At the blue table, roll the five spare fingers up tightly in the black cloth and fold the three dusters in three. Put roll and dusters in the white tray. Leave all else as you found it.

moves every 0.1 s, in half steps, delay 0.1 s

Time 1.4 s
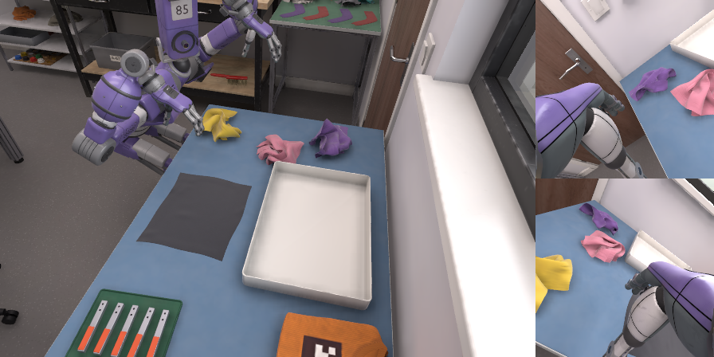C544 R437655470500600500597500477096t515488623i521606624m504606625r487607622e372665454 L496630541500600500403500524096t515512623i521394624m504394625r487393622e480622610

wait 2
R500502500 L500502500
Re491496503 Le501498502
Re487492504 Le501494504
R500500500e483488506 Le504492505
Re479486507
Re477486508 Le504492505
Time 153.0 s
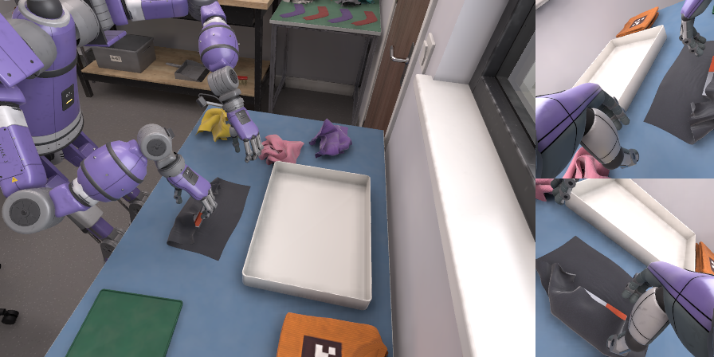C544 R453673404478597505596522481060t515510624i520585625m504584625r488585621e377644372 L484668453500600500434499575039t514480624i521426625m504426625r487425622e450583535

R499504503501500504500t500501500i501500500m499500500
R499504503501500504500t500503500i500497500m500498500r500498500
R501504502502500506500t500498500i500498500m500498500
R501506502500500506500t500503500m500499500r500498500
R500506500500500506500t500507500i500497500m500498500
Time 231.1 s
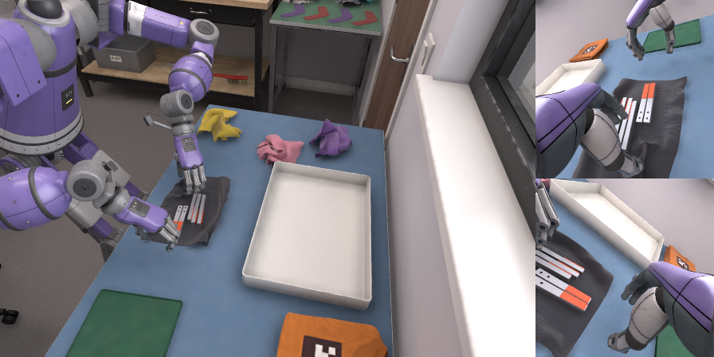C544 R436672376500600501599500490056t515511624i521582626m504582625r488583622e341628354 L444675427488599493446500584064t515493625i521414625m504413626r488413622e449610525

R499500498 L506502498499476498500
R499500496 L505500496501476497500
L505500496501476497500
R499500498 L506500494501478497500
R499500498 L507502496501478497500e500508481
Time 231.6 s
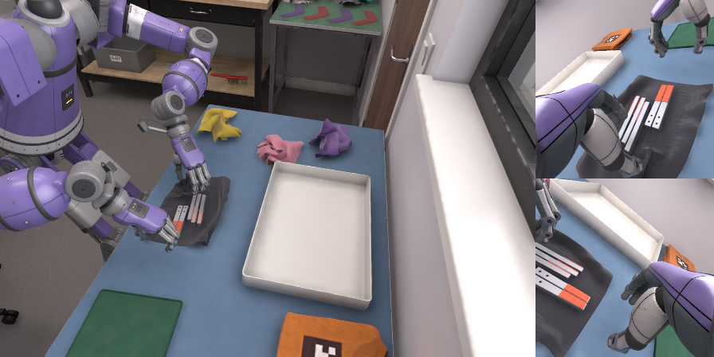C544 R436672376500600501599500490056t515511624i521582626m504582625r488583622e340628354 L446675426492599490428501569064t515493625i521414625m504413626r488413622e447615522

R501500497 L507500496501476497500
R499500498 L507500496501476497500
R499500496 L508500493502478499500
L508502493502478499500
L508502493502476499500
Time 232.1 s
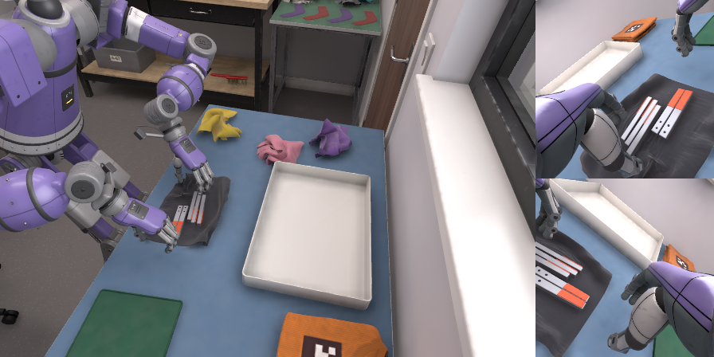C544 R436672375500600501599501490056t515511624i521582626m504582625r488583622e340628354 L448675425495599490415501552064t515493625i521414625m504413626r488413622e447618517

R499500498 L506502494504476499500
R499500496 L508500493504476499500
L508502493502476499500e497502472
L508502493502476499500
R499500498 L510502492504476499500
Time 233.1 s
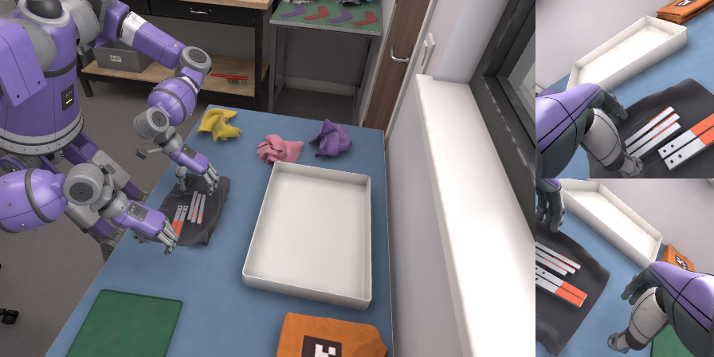C544 R436672374500600501599501490056t515511624i521582626m504582625r488583622e340627354 L453676421499600494401500512064t515493625i521414625m504413626r488413622e444623502

L503502497502492499500
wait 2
L500500500500500500500
hold
Li500501500m500501499
L499502498
L499508492498498501500t500498500i500502500m500502500r500502500
L499516485t500493500i500504500m500502500
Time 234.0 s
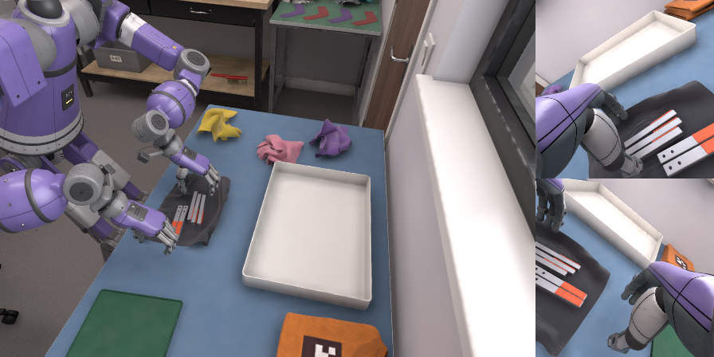C544 R436672374500600501599500490056t515511624i521582626m504582625r488583622e340627354 L453676420500600495400500507063t515493625i521414625m504414625r488413622e443624499

L499522484497496499500t500499500i500503500
L499526490t500495500i500504500m500502500r500502500
L498530494498498501500t500492499i500506500m500504500e494508496
L501528497t500500499i500499500m500501500
L502522499t500503500
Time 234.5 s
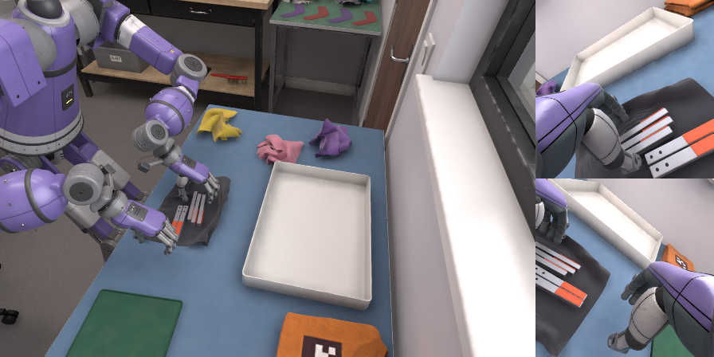C544 R436672374500600501599501490056t515511624i521582626m504582625r488583622e340627354 L453682417500600493400500504052t515486624i521420625m504418625r488416622e441626496

L500514500i500497500
L500510500
hold
hold
hold
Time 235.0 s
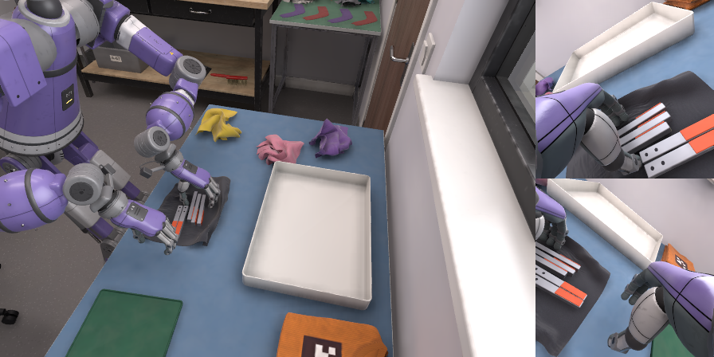C544 R436672374500600501599500490056t515511624i521582626m504582625r488583622e340627354 L453686417500600493400500504056t515489624i521418625m504418625r488417622e440628496

Lt500494500i500506500m500505500r500505500
Lt500488500i500511500m500511500r500511500
Lt500488500i500512500m500512500r500512500
Lt500493500i500507500
Lt500496499m500501500r500506500
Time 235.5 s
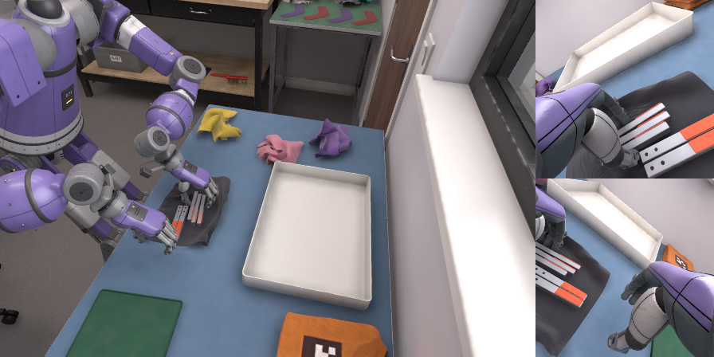C544 R436672374500600501599500490056t515511624i521582626m504582625r488583622e340627354 L453686417499600493400500504036t515479625i521428625m504427625r488426622e440628496

Lt501489497i500505498m500501499
Lt502482495i499509497m500503498
Lt501482496i499510498m500504499r500504499
Lt501483496i500512498m500505499r500505498
hold
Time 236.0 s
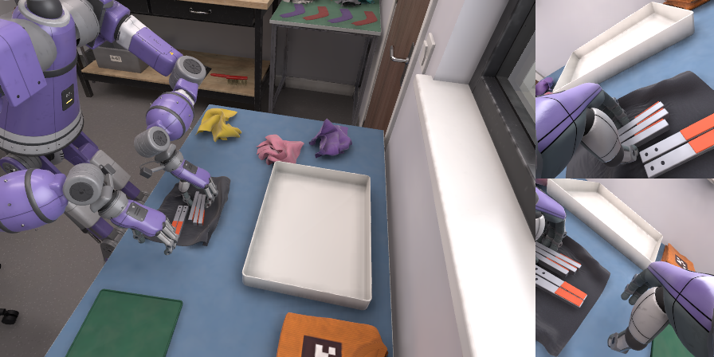C544 R436672374500600501599500490056t515511624i521582626m504582625r488583622e340627354 L453686417500600493400500504031t516475624i521429625m504429625r487431622e440628496

hold
Lt500482495r500502499
hold
hold
Lr501502500
Lt499482495
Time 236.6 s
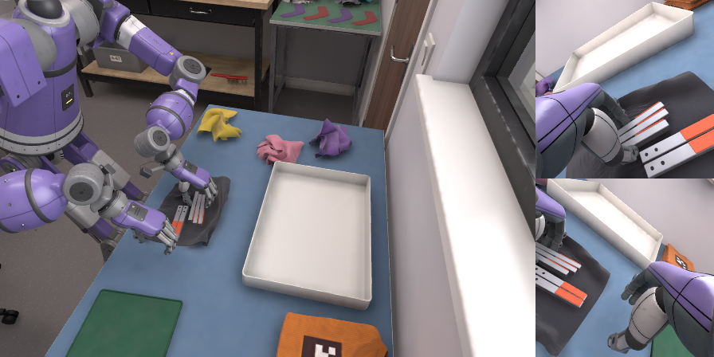C544 R436672374500600501599500490056t515511624i521582626m504582625r488583622e340627354 L453686417500600493400500504031t516476624i521430625m504430625r487432621e440628496

hold
Lr500503499
Lr500504499
hold
Li499511497
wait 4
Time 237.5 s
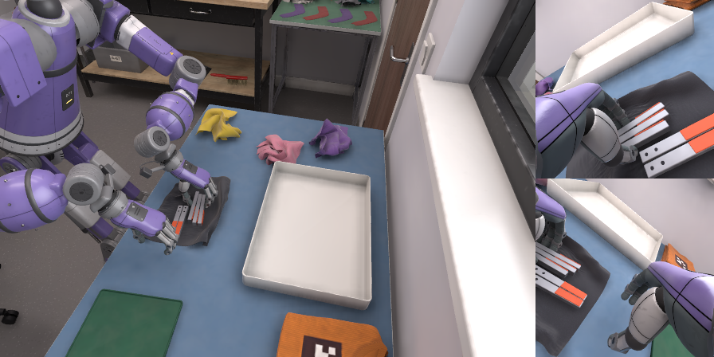C544 R436672374500600501599500490056t515511624i521582626m504582625r488583622e340627354 L453686417500600493400500504031t515476624i521430625m504430625r488431622e440628496

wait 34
Lt500483496
hold
hold
Lt500482495r500503499
hold
hold
hold
hold
L500496500
L500490500
L501486502
L500484506
L501486515500502500500
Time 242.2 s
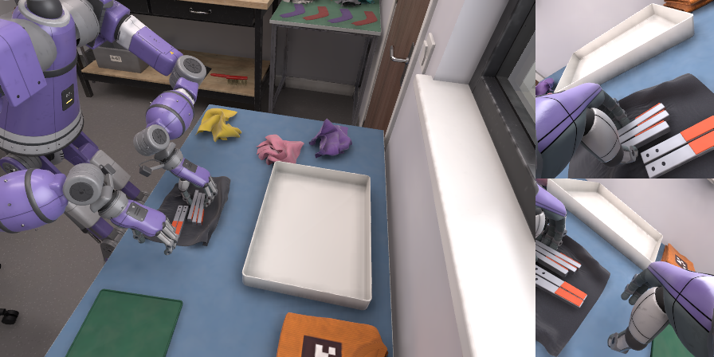C544 R436672374500600501599500490056t515511624i521582626m504582625r488583622e340627354 L453684417499600493400500504031t515476624i521430625m504430625r487432621e440627496

L501490523
L502494531500504500500
L502496537500504500500
L500496538500506500500e511492540
L499498536500506500500e511490539
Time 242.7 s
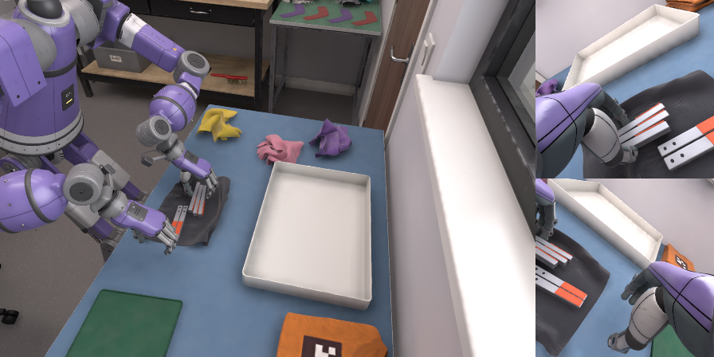C544 R436672374500600501599500490056t515511624i521582626m504582625r488583622e340627354 L454682424499600493400500507031t515476624i521430625m504430625r487432621e442626504

L497500528500508500500
L495500523500510500500
L494502519500514500500
L493504517500514500500
L494506513500510500500
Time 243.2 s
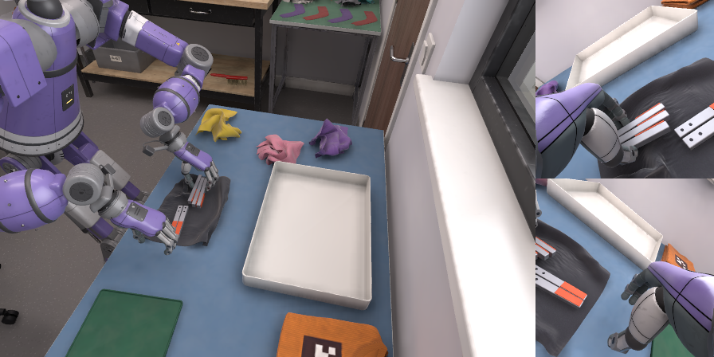C544 R436672374500600501599500490056t515511624i521582626m504582625r488583622e340627354 L453682431499600493401500516031t515476624i521430625m504430625r487432621e444625513

L496506508500508500500
L499510503
L500512500
L500510500
L500506500
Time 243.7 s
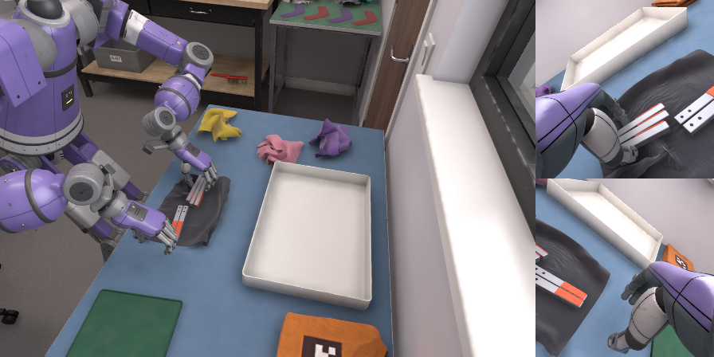C544 R436672374500600501599501490056t515511624i521582626m504582625r488583622e340627354 L452684433499600493402500522031t515476624i521430625m504430625r487432621e443625516

Lt499482495
hold
L500500500
Lt500482496
hold
